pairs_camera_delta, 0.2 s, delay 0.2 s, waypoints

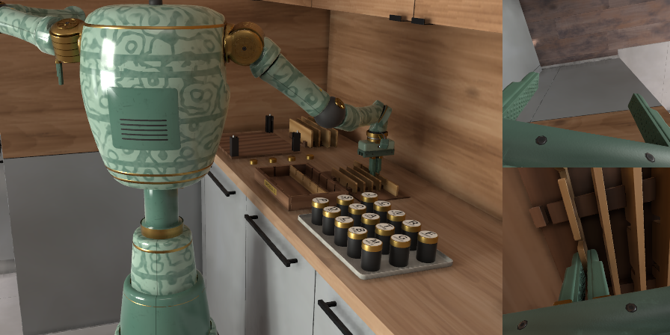R 410 27 2078, 0 96 30, -95 9 -30, 5. L -600 -298 2167, -1 95 30, -100 -3 6, 110. Base. Camera 674, 1 -95 -30

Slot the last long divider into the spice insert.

R: position x=-2 y=-36 z=-12 rotation rx=+0.7 ry=+0.0 rz=+0.1 grip=-5 | L: position x=+0 y=+0 z=+0 | base forward=+0 left=+0 turn_left=+0.0
